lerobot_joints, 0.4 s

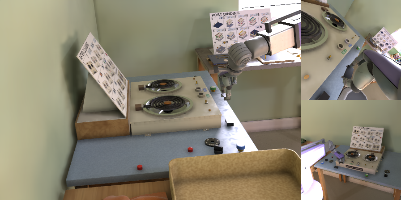R joints -24 78 86 -36 -87 105, 595 126 96, -1 0 -100, 24 -97 0, 16, tips 16 20 122, 15 70 123, 7 33 70, -8 29 64, -17 31 56. Torso joints 692. Base. Camera 744 1480 662, 11 -91 -39, -99 -9 -8
{"j1.pos": -24.3, "j2.pos": 78.4, "j3.pos": 85.9, "j4.pos": -36.0, "j5.pos": -87.2, "j6.pos": 105.3, "grip.pos": 17, "thumb_x.pos": 15.6, "thumb_y.pos": 20.0, "thumb_z.pos": 121.6, "index_x.pos": 15.1, "index_y.pos": 70.0, "index_z.pos": 122.6, "middle_x.pos": 7.2, "middle_y.pos": 32.5, "middle_z.pos": 70.5, "ring_x.pos": -7.8, "ring_y.pos": 28.6, "ring_z.pos": 64.2, "little_x.pos": -16.7, "little_y.pos": 31.5, "little_z.pos": 56.0, "t1.pos": 692.0, "forward.pos": 0.0, "left.pos": 0.0, "turn_left.pos": 0.0}

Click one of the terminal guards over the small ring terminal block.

{"j1.pos": -24.3, "j2.pos": 80.5, "j3.pos": 81.7, "j4.pos": -36.0, "j5.pos": -88.9, "j6.pos": 104.1, "grip.pos": 2, "thumb_x.pos": 20.3, "thumb_y.pos": 61.7, "thumb_z.pos": 103.3, "index_x.pos": 22.7, "index_y.pos": 27.5, "index_z.pos": 104.4, "middle_x.pos": 7.1, "middle_y.pos": 32.3, "middle_z.pos": 71.0, "ring_x.pos": -8.0, "ring_y.pos": 28.7, "ring_z.pos": 63.4, "little_x.pos": -15.9, "little_y.pos": 31.2, "little_z.pos": 57.4, "t1.pos": 691.9, "forward.pos": 0.0, "left.pos": 0.0, "turn_left.pos": 0.0}
